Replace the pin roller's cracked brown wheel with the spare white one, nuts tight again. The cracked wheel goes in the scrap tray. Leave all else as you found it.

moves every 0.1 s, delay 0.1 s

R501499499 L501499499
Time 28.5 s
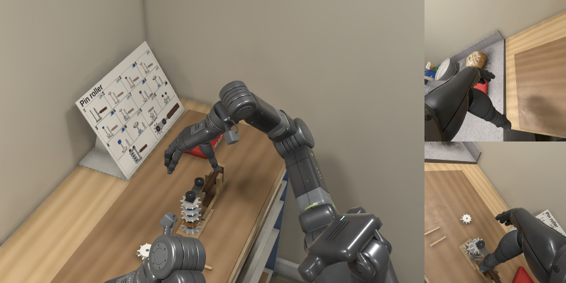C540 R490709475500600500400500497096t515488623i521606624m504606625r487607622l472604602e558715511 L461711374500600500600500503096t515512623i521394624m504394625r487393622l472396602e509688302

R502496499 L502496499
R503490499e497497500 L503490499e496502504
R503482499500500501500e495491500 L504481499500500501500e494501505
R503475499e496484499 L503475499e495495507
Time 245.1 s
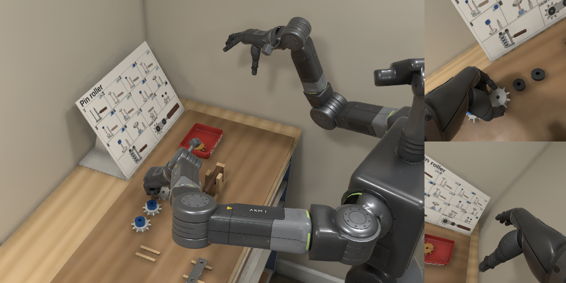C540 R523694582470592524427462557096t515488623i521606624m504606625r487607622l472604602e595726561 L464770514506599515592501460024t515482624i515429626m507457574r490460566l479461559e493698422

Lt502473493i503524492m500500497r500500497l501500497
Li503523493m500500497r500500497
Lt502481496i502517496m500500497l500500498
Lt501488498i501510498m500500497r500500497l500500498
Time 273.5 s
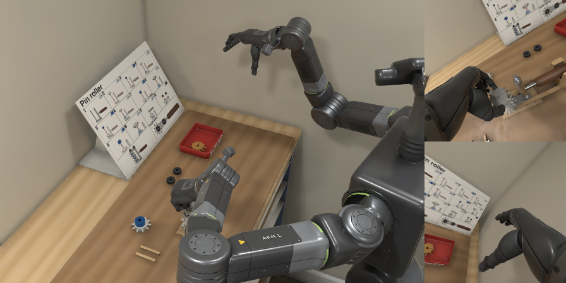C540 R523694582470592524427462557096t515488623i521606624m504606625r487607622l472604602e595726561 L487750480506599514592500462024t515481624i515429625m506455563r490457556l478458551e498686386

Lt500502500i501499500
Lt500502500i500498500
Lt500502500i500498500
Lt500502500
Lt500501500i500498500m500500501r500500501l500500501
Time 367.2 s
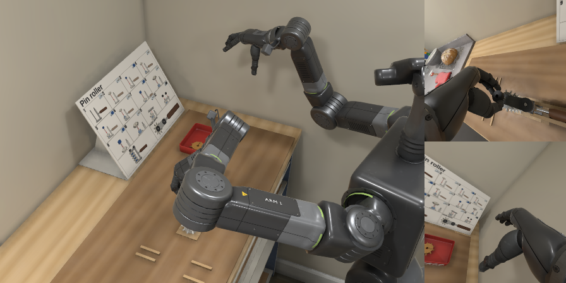C540 R523694583470592524427462557096t515488623i521606624m504606625r487607622l472604602e595726561 L487733479500600500596500529020t515471624i524436626m506437625r490457556l478458551e497670411

hold
L502501500
L503503501t501487496i499509497
L503503501
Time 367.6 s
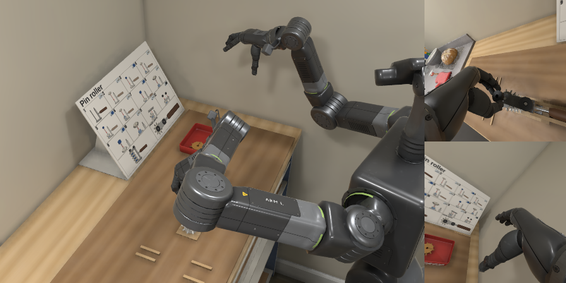C540 R523694582470592524427461557096t515488623i521606624m504606625r487607622l472604602e595726561 L487734479500600500596500529020t515471624i523436626m506437625r490457556l478458551e497670411

L502502500
L501502500
L501502500
L501502500t502486496m500505498
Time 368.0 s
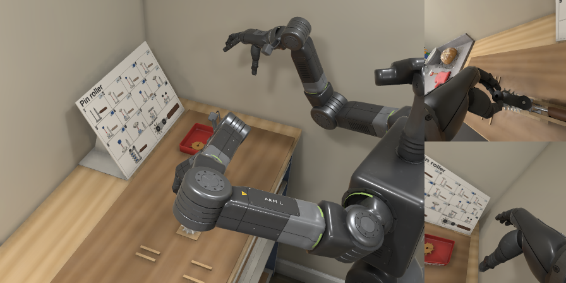C540 R523694583470592524427462557096t515488623i521606624m504606625r487607622l472604602e595726561 L488735480500600500596500529020t515471624i524437625m506437625r490457556l478458551e497670411

L501499499t502483495i498510497m500506497
hold
hold
L501499500m500506498
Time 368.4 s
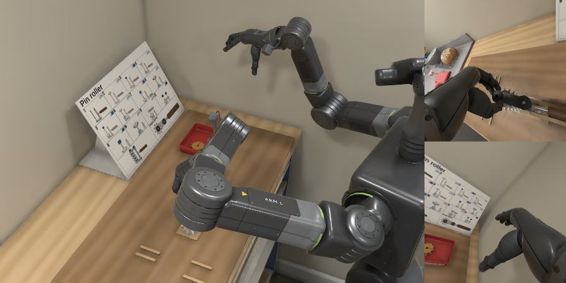C540 R523694583470592524427462557096t515488623i521606624m504606625r487607622l472604602e595726561 L488735480500600500596500529019t515471624i524437625m506437625r490457556l478458551e497671411

hold
hold
L501499500501499500500
L501498500
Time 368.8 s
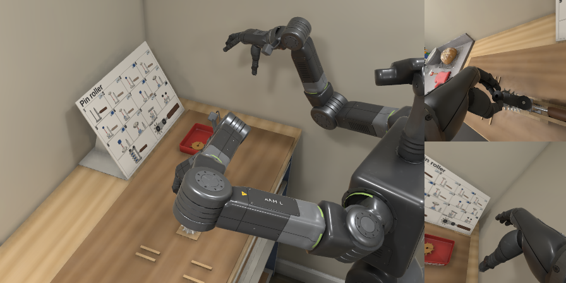C540 R523694582470592524427462557096t515488623i521606624m504606625r487607622l472604602e595726561 L488735480500600500596500529019t515471624i523437625m506437625r490457556l478458551e497671411

L500497500
hold
L499498500
L500500500
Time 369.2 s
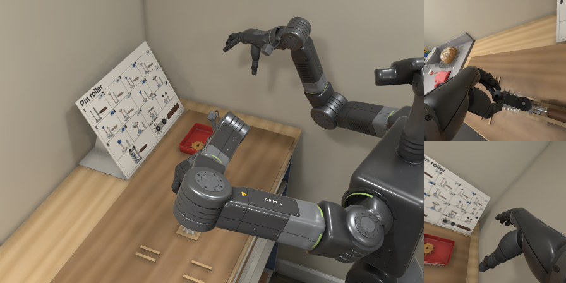C540 R523694582470592524427462557096t515488623i521606624m504606625r487607622l472604602e595726561 L487734480500600500595500530019t515471624i523437625m506437625r490457556l478458551e497671411

L501502500
L501503500
L501502500500500501500
hold
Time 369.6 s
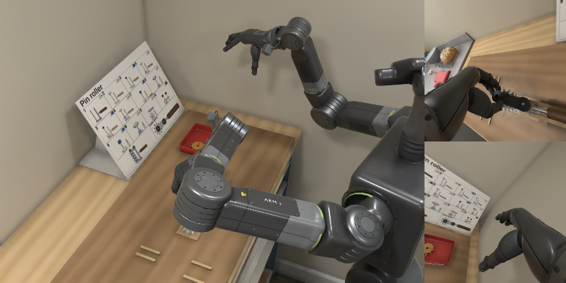C540 R523694582470592524427462557096t515488623i521606624m504606625r487607622l472604602e595726561 L487735480500600500595500530019t515471624i523437625m506437625r490457556l478458551e497671411

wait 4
L502498500
hold
hold
hold
L501500499
L501501499
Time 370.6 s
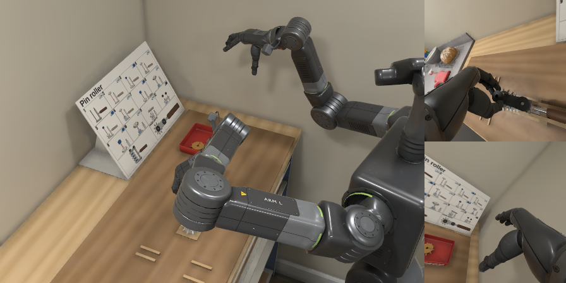C540 R523694582470592524427462557096t515488623i521606624m504606625r487607622l472604602e595726561 L487736480499600500595500530019t515471624i523437625m506437625r490457556l478458551e497671412

L502502499
L502502500500502500500
L502501500500514500500
L501500499500528500500
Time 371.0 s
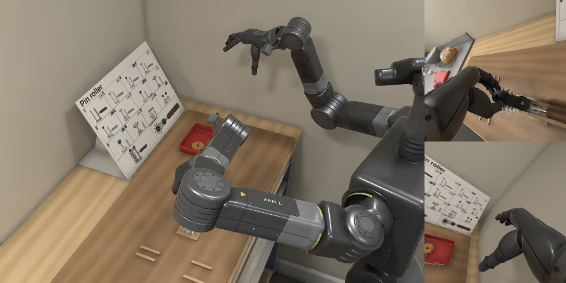C540 R523694582470592524427462557096t515488623i521606624m504606625r487607622l472604602e595726561 L487737480499600500596500529019t515471624i523436625m506437625r490457556l478458551e497672412

L502499499500541500500e502505460
L502499499500550500500
L502499499500554500500
L501499499500554500500e509517451
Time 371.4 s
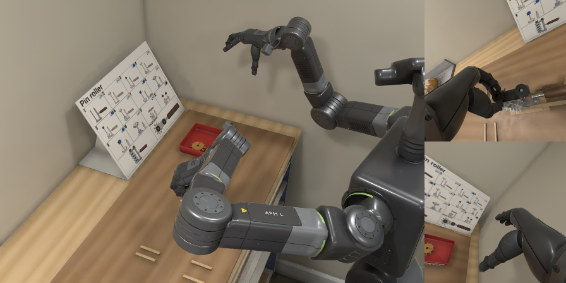C540 R523694582470592524427461557096t515488623i521606624m504606625r487607622l472604602e595726561 L488737480500600500597500478019t515471624i523436625m505437625r490457556l478458551e498674397

L501499499500551500500
L501499500501547500500
L501500500501545500500
L501499499501542500500
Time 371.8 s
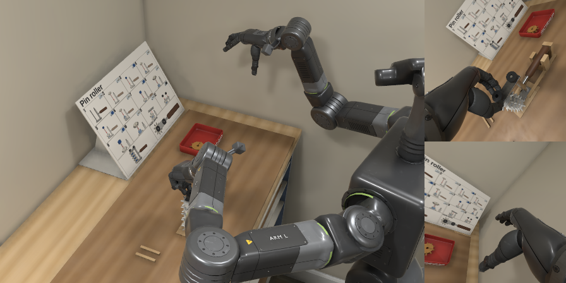C540 R523694582470592524427462557096t515488623i521606624m504606625r487607622l472604602e595726561 L488737480500600500558500419019t515471624i523436625m505437625r490457556l478458551e501681381

L501499499500541500500
L500499500500542500500
L500500500500543500500
L501500499500545500500t500484495i499512496m500505498
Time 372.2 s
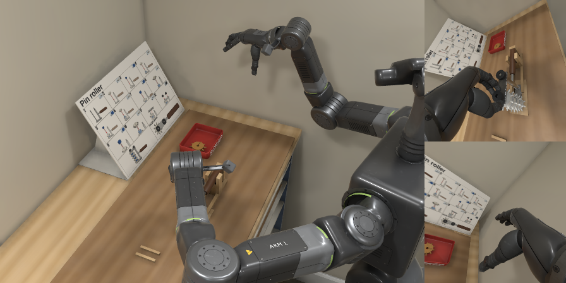C540 R523694582470592524427462557096t515488623i521606624m504606625r487607622l472604602e595726561 L487737480499600500503500400019t516471624i524436625m505437625r490457556l478458551e501685379

L501499499499550500500
L501499500499553500500e487504539
L501500500499555500500
L501499500499556500500
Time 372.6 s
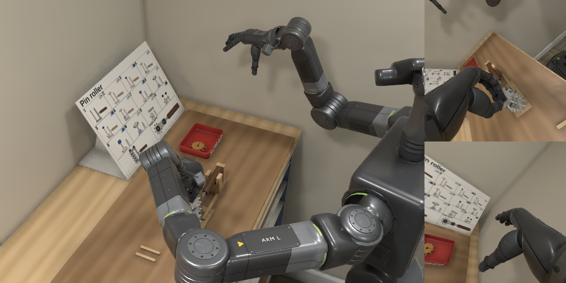C540 R523694582470592524427462557096t515488623i521606624m504606625r487607622l472604602e595726561 L487737480499600501440500420019t515471624i525437625m505437625r490457556l478458551e496688390

L502500500499556500500e492500554
L502499500499552500500
L502499500499545501500
L501499500499532500500
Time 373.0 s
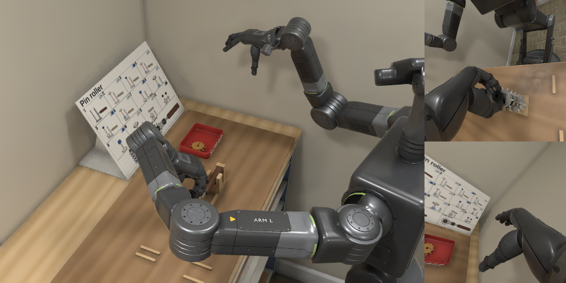C540 R523694582470592524427462557096t515488623i521606624m504606625r487607622l472604602e595726561 L487737480500600501401500484019t515471624i525437625m505437625r490457556l478458551e493688409

L501499499499517500500
hold
L502499499499501501500
hold
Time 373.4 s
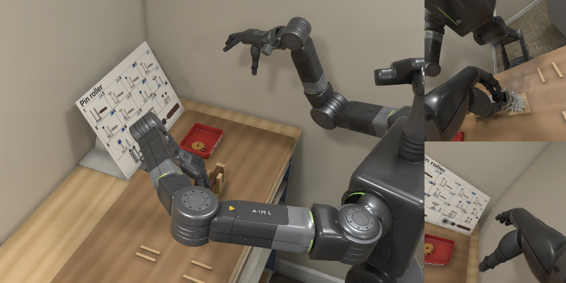C540 R523694582470592524427462557096t515488623i521606624m504606625r487607622l472604602e595726561 L487737480500600501401500513019t515471624i525437625m505437625r490457556l478458551e493689417

Lt501487497i498509498m500505499
L501499500t500495499i499503499m500502499
L501499500500499500500t500501500i500499500m500499500
Li500499500m500498500
L501499500500497500500t500501500i500498500m500498500
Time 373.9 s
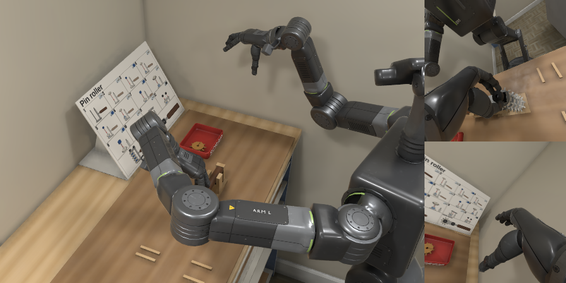C540 R523694582470592524427461557096t515488623i521606624m504606625r487607622l472604602e595726561 L487737480500600500401500513021t515472624i525436625m505437625r490457556l478458551e493689417

L502499500500486501500t500502500i500498500m500497500e500497488
L502499500500472501500t500504500i500495500m500495500r500500501l500500501
L501499499500459500500t500505500i500495500r500501504l500502503
L501498499501451499500i499496500m501496500l501503504e503500455
